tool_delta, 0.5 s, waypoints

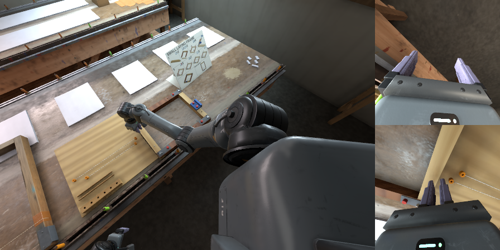R -312 793 420, 0 100 0, -28 1 -96, 16. L -316 870 -157, 0 100 0, -12 0 -99, 94. Base. Head -83 60. Camera 1654, 0 87 50, 100 0 0

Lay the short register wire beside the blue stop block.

R466607518499500404500 L500500500 B500500500
